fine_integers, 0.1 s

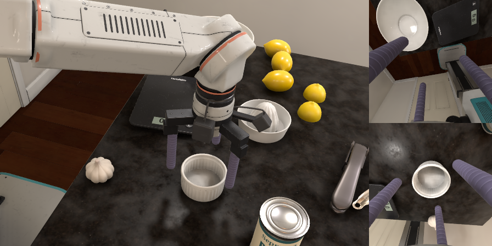R 749 -87 69, 0 -1 -100, 82 -58 0, 116. L 579 282 298, 0 0 -100, 0 -100 0, 116. Camera 821 -586 602, -17 73 -66, 96 28 6
74882,-8696,6891,27849,14452,-54,11600,57912,28184,29790,31412,-1,-21,11600

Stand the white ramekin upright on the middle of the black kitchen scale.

75026,-8607,4377,27926,14491,54,11600,57938,28098,29767,31420,-1,-11,11600
